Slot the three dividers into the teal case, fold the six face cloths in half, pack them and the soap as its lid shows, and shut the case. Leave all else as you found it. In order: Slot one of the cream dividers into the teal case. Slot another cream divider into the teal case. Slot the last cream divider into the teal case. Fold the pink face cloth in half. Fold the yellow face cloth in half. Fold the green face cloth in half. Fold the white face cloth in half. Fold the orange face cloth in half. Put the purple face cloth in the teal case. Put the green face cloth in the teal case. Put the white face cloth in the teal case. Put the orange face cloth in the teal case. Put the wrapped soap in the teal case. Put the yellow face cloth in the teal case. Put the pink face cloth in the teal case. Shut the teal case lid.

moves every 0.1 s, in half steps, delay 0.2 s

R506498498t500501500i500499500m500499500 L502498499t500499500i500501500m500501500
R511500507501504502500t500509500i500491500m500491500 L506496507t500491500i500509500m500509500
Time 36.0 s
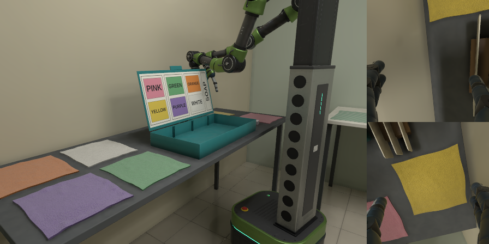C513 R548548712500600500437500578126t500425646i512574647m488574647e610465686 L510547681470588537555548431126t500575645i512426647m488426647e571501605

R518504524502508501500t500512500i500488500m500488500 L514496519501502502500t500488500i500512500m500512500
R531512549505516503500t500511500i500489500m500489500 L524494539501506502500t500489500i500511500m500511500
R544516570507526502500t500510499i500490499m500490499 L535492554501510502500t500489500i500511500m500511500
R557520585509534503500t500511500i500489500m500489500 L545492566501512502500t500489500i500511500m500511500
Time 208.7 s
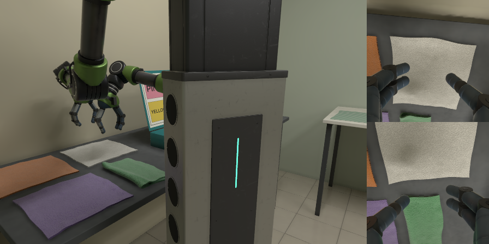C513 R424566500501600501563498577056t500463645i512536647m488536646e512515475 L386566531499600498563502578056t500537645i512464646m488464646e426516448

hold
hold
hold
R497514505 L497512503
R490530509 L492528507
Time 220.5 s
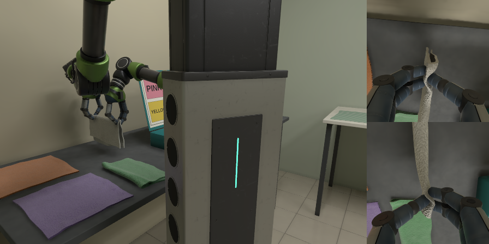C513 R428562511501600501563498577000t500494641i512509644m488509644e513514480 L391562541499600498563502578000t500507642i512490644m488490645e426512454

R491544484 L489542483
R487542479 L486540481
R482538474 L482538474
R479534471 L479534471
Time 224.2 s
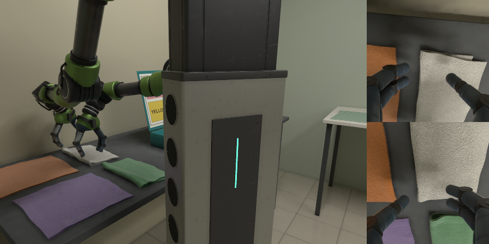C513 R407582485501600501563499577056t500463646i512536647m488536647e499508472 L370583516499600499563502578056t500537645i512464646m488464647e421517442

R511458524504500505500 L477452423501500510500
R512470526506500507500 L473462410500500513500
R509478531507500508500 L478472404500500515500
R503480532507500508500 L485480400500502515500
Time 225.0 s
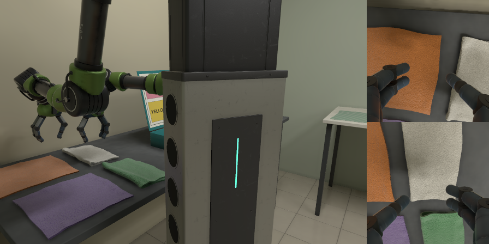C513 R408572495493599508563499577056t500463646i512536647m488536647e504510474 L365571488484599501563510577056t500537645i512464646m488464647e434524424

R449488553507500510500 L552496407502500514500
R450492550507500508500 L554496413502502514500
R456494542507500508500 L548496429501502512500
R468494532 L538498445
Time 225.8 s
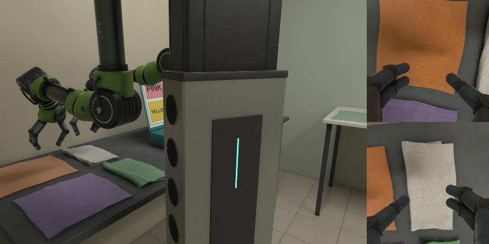C513 R394570509485598514563498577056t500463646i512536647m488536647e492499481 L377570464472596503562516577056t500537645i512464646m488464647e458527408

hold
hold
hold
R503498497
hold
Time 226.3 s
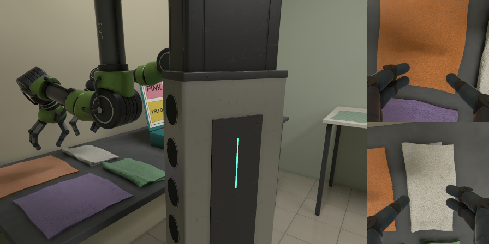C513 R394570509485598514563499577056t500463646i512536647m488536647e492500481 L377571464472596503562516577056t500537645i512464646m488464647e457527408

R503498497
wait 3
R504498501 L502498501 B500501501
R506498505 L504498505 B500500503
R508498506500502500500 L504498507500502500500 B499500504
R509498510 L505498511 B499500505
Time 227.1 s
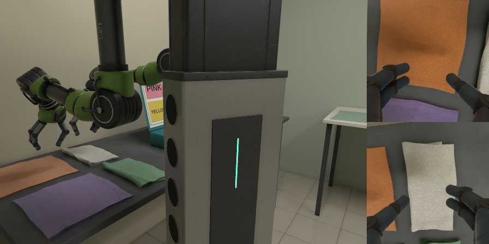C513 R394570509485598514563499578056t500463646i512536647m488536647e492500481 L377571464472596503562516577056t500537645i512464646m488464647e457527408

R512498511500504500500 L508498512501504502500 B499500506
R513498515 L509498516 B500499507
R515498516500504500500 L508498519500504500500 B499499509
R518498520500504500500 L509498524500506500500 B499500510
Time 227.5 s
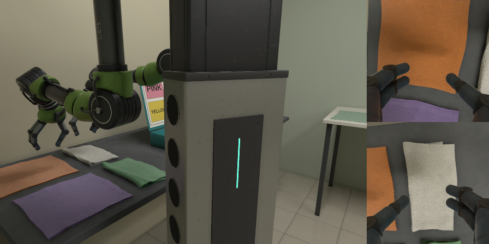C513 R394570508485598514563499577056t500463646i512536647m488536647e492500481 L377571464471596503562516577056t500537645i512464646m488464647e457527407

R519498522500506500500 L509498524502506499500 B499500511
R519498523500506500500 L510498526502506499500 B499500512
R521498527500506500500 L511498530500506500500 B499499514
R523498529501508502500 L512498534500508500500 B499499515
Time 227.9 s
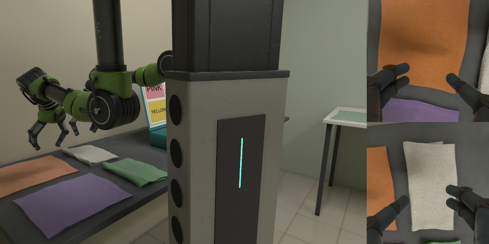C513 R394570508485598514563499578056t500463646i512536647m488536647e493502481 L377571464472596503562516577056t500537645i512464646m488464647e456527405

R524498532502508501500 L515498537500508500500 B499499515
R527498534502508499500 L515498537500508500500 B498500516
R527498536500508500500 L516498539500508500500 B498500517
R529498535500508500500 L514498542502508499500 B499499519
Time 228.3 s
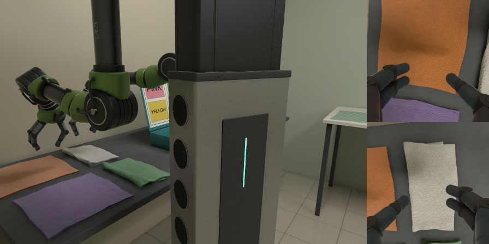C513 R394570508484598514563499578056t500463646i512536647m488536647e493504481 L377571464472596503562516577056t500537645i512464646m488464647e455527404

R530498539500510500500 L515498544502510499500 B499499519
R533498540500510500500 L517498549500510500500 B498499520
R532498545500510500500 L517498549500510500500 B498499521
R534498544500510500500 L517498549501510502500 B498499522
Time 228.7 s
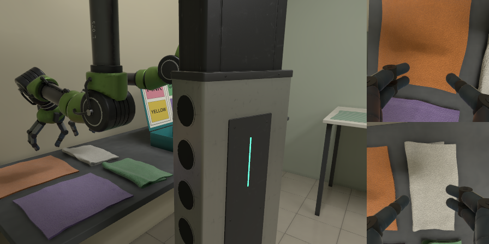C513 R394570508485598514563499578056t500463646i512536647m488536647e493506482 L377571463472596503562516577056t500537645i512464646m488464647e454527401

R534498544500510500500 L517498551502512501500 B498500522
R536500546500512500500 L518498553500512500500 B498499523
R535498548500512500500 L518498555500512500500 B498499523
R538498549500512500500 L519498557500512500500 B498499524
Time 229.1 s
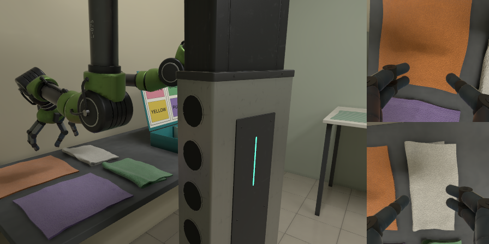C513 R393570507485598514562499578056t500463646i512536647m488536647e494509482 L377571463471596503561516577056t500537645i512464646m488464647e453527399

R538498551500512500500 L521498558502512499500 B498499524
R538498551502512499500 L521498556502512499500 B498499525
R538498551502512499500 L520498559500512500500 B498499525
R540498551500512500500 L520498559500512500500 B498499525
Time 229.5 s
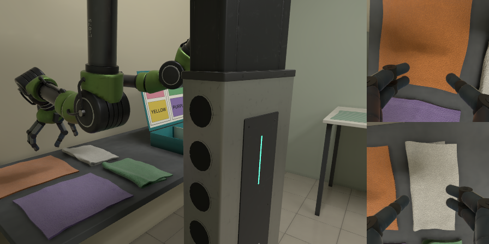C513 R393570507485598514563499578056t500463646i512536647m488536647e494510482 L377571463472596503561516577056t500537645i512464646m488464647e452527398

R539498553500512500500 L520498561500512500500 B498499525
R539498553500512500500 L522498560502512499500 B497499526
R539500553500512500500 L522498560502512499500 B497499526
R539498553500512500500 L522498560502512499500 B498499525
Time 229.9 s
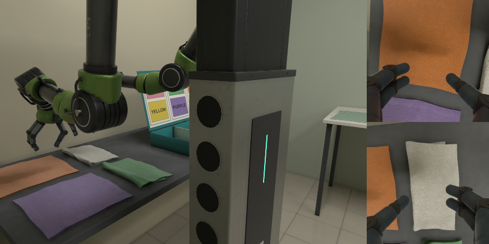C513 R393570507485598514562499578056t500463646i512536647m488536647e494513482 L377571463472596503561516578056t500537645i512464646m488464647e450526396

R541498553500514500500 L520496561500512500500 B498499525
R539500553500514500500 L518498561500512500500 B498499525
R539500553502512499500 L518498559500512500500 B498499525
R538498551502512499500 L521498558500512500500 B498499525
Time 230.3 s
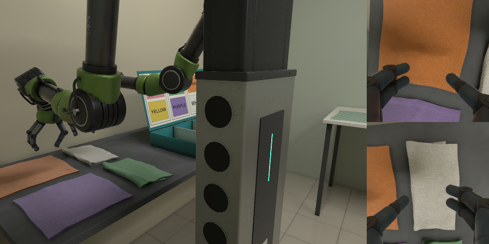C513 R393570507485598514563499578056t500463646i512536647m488536647e494515482 L377570463472596503561516578056t500537645i512464646m488464647e450525395

R538498549500512500500 L519498557501512502500 B498499525
R538498549500512500500 L521498556502512501500 B498499524
R535498548500512500500 L518498555502512499500 B498499523
R535500548500510500500 L518498555502512499500 B498499523
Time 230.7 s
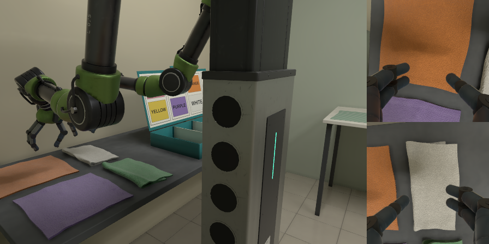C513 R393570507485598514562499578056t500463646i512536647m488536647e494517482 L377571462471596502560516578056t500537645i512464646m488464647e450524394

R535498546500510500500 L516498554500512500500 B498499522
R533498547500510500500 L517498551500512500500 B498499522
R532498545502510499500 L517498549500510500500 B498500521
R531498543502510499500 L516498547500510500500 B498500520
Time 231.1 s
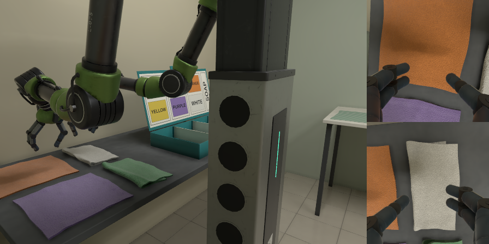C513 R393570507485598514562499578056t500463646i512536647m488536647e494518482 L377570462471596503561516578056t500537645i512464646m488464647e449523393

R530498539500510500500 L514498546500510500500 B498499519
R528500538500510500500 L515498544500510500500 B498499519
R528500538500510500500 L515498544502508499500 B499499518
R525498536500508500500 L514498540502508499500 B499499516
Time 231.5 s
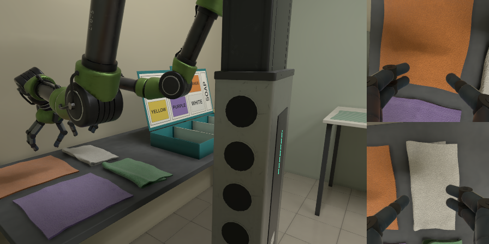C513 R393570507485598514562499578056t500463646i512536647m488536647e494519482 L377570462472596502561516578056t500537645i512464646m488464647e449522393

R524498532500508500500 L513500536500508500500 B499499515
R522498531500506500500 L512500534500508500500 B498500515
R523498527500506500500 L512498532500506500500 B499500514
R520498525502506499500 L510496528502506499500 B499500512
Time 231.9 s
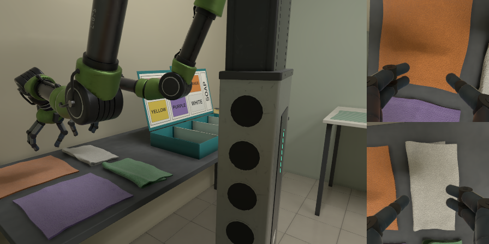C513 R393570507485598514562499578056t500463646i512536647m488536647e493520482 L377571462472596503561516577056t500537645i512464646m488464647e449520393

R519500522502506499500 L510498526500506500500 B499499511
R516500520500506500500 L507498525 B499499510
R514498519 L507498523501504502500 B499500509
R511498517500504500500 L508498519500504500500 B499500508
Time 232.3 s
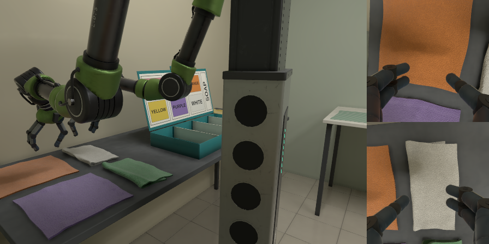C513 R393570507485598514562498578056t500463646i512536647m488536647e494521482 L377570462472596503561516578056t500537645i512464646m488464647e449519393

R510498514 L506500513500504500500 B499500507
R509498510 L505498511 B500500505
R509498508500502500500 L505498509 B500500504
L504498505502502499500
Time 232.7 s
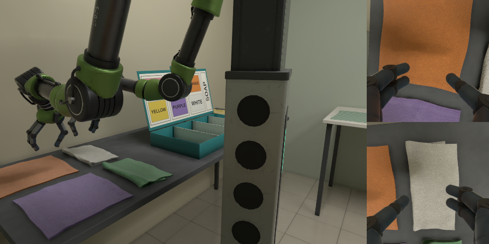C513 R393570507485598514562498578056t500463646i512536647m488536647e493521481 L377570463472596503561516578056t500537645i512464646m488464647e449519393

R506500505 L503498503
R512498511500504500500 L506498513500504500500 B500500501
R515498514 L509498516 B500500503
R515498516500504500500 L510498520500504500500 B501501505
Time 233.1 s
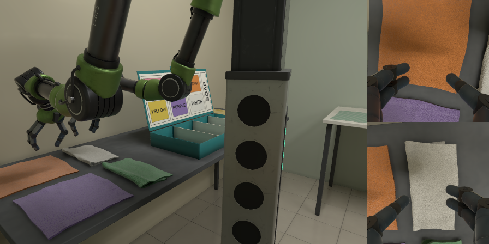C513 R394570508485598514562499578056t500463646i512536647m488536647e493521481 L377570463472596503561515577056t500537645i512464646m488464647e449519393

R517498516501504502500 L512498519 B502502507
R520498519 L513500523501504502500 B502502509
R526500524500506500500 L518500526501506502500 B502502511
R531498528500506500500 L524498532500508500500 B503503513
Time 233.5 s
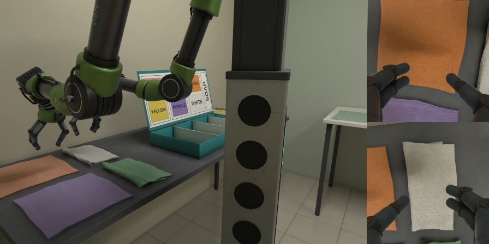C513 R394570508484598514563499578056t500463646i512536647m488536647e494522481 L377570464472596503562516577056t500537645i512464646m488464647e448518393

R537498535500508500500 L528498538500508500500 B503503515
R540498538502508499500 L527498542500508500500 B503503517
R544500541502510499500 L530500545500508500500 B503504519
R549498544502510499500 L532498551502510499500 B504504520
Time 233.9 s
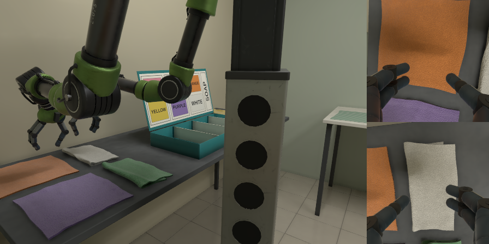C513 R394570508484598514563499578056t500463646i512536647m488536647e493523479 L377571464471596503562516577056t500537645i512464646m488464647e448517392

R552500547500510500500 L535498554502510499500 B504504522
R552498549500510500500 L537498556502510499500 B505504523
R555500552500512500500 L538498560500512500500 B505505523
R556498554500512500500 L539498561500512500500 B505505523
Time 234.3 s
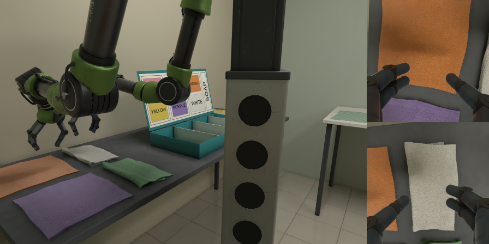C513 R393570508484598514563499578056t500463646i512536647m488536647e491524477 L377570463471596503561516577056t500537645i512464646m488464647e447516391

R558498554500512500500 L539498561500512500500 B504505524
R558498554502512499500 L541498561500512500500 B504505525
R560498553502512499500 L541498561502512499500 B505505524
R558498554501512498500 L540498559502512499500 B505505524
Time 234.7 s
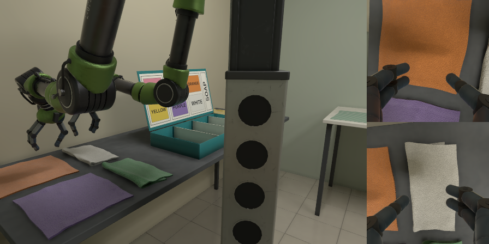C513 R393570508484598514563499578056t500463646i512536647m488536647e489526474 L377571463472596503561516577056t500537645i512464646m488464647e446514390

R555498552499512498500 L538500558500512500500 B505505523
R553498551500512500500 L536498558500512500500 B504504522
R553498547500510500500 L535496556500510500500 B504504521
R549498546502510499500 L536498552502510499500 B504504520
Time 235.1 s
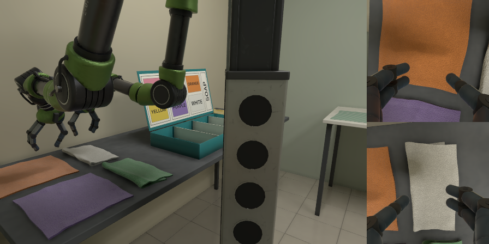C513 R393570508485598514563499578056t500463646i512536647m488536647e487526470 L376571463472596503562516577056t500537645i512464646m488464647e445512389

R546498543502508499500 L533498549502508501500 B504504519
R540498538502508499500 L529498541500508500500 B503503517
R537498535500508500500 L526498538500508500500 B503503515
R534498532500508500500 L523498535500508500500 B503503513
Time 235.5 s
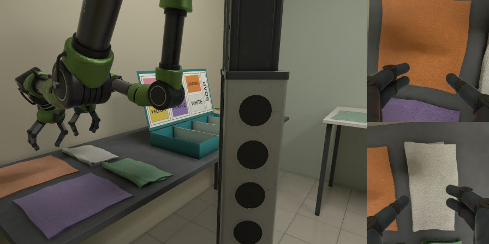C513 R393570508485598514563499578056t500463646i512536647m488536647e485527467 L377571463471596503561516577056t500537645i512464646m488464647e445510388

R531500526 L519498530 B502502512
R525498520502504499500 L518498524500504500500 B501502510
R519498515502504499500 L513498517500504500500 B501501507
R514498511 L512498511 B501501504
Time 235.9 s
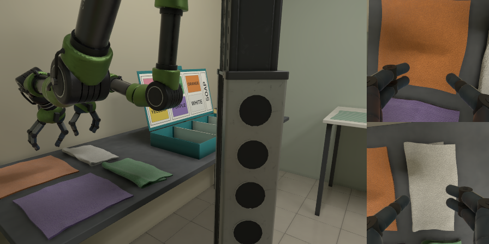C513 R394570508485598514563499578056t500463646i512536647m488536647e484527464 L377571464472596503561516577056t500537645i512464646m488464647e444508388

R507498504500502500500 L506498505
hold
L502498499
R502498499
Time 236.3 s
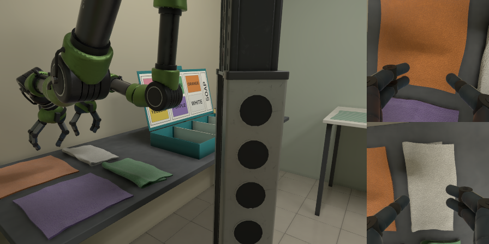C513 R394570508485598514563499577056t500463646i512536647m488536647e484527464 L377571464472596503562516577056t500537645i512464646m488464647e444508389

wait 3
R501500498 L501500498
R501512498e498512501 L501512498e498512501
R501526498e498528501 L501526498e498528501
R501538498e498542501 L501540498e498542501
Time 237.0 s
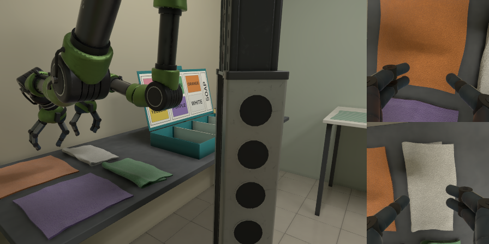C513 R394571509485598514563499577056t500463646i512536647m488536647e484527464 L377571464472596503562516577056t500537645i512464646m488464647e444508389

R502538499e498542501 L502538499e498542501
R502526499e498530501 L502526499e498528501
hold
hold
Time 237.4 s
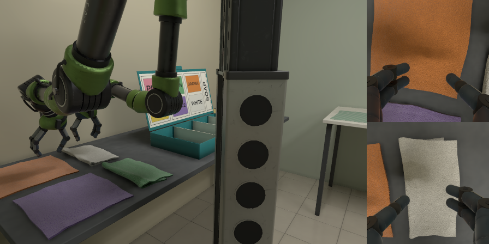C513 R394577509485598514563499577056t500463646i512536647m488536647e484533464 L377577464472596503562516577056t500537645i512464646m488464647e444514389

L503498497
hold
R501498498
hold
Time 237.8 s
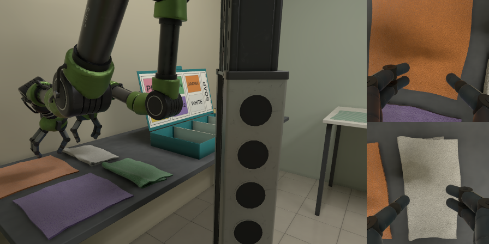C513 R394578509485598514563499577056t500463646i512536647m488536647e484534464 L377578464472596503562516577056t500537645i512464646m488464647e444515389

R488498495 L502498491499500498500
R470498490498500499500 L501498483501500496500
R443498484496500495500 L502498470500500492500
R420498478493500492500 L501500460500500487500
R403498475493500492500 L501500454500500485500
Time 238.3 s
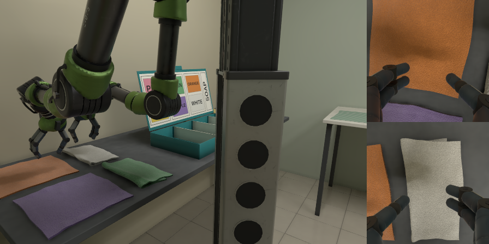C513 R390578507486598513563499577056t500463646i512536647m488536647e480534466 L377578462474596503562515577056t500537645i512464646m488464647e444516388

R398498472493502492500 L500502450500500485500
R397498468493502492500 L501502454500500485500
R399498463493500492500 L500502458497498484500
R403500456494500493500 L499502469497498484500
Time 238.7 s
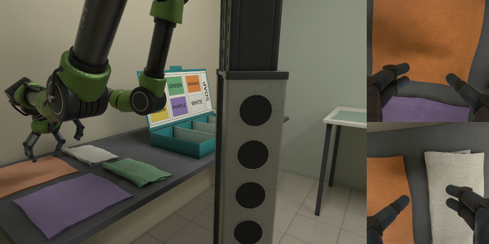C513 R373578503492599509564498577056t500463646i512536647m488536647e465530472 L377579454482598503563509577056t500537645i512464646m488464647e443517384

R407502446494500493500 L498502478498500486500
R411504439494500493500 L498506486496500487500
R414506434494500493500 L497508490496500487500
R421510432494500493500 L496512495496500487500
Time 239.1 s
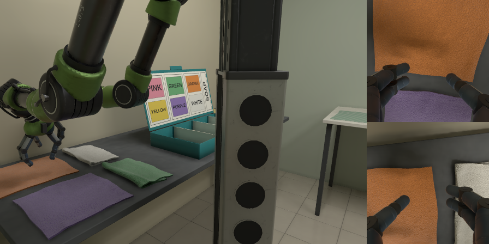C513 R358579496497600506564498577056t500463646i512536647m488536647e453526474 L377579450490599502564505577056t500537645i512464646m488464647e441516383

R426516434494500495500 L497516497497500488500
R445528448495500497500 L499526498498500492500
R468540468 L501538498
R489550484 L501548498
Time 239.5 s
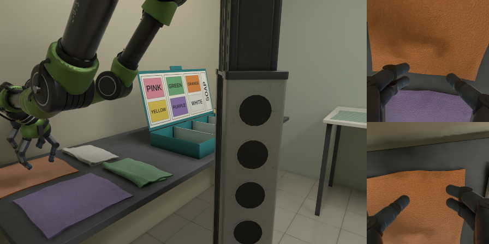C513 R342582484501600502564497577056t500463646i512536647m488536647e436517474 L376583450498600499564502577056t500537645i512464646m488464647e435511386

R501554496 L502554499
R504548499 L502548499500500500500
R502538499 L502538499
R501526498 L503526497
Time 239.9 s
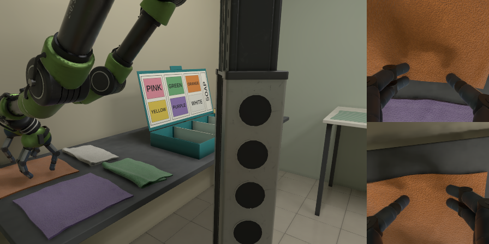C513 R341592482501600501564498577056t500463646i512536647m488536647e433514474 L376592450499600499564502577056t500537645i512464646m488464647e432508388

R501516498 L503518497
R503508497
hold
Li500501500
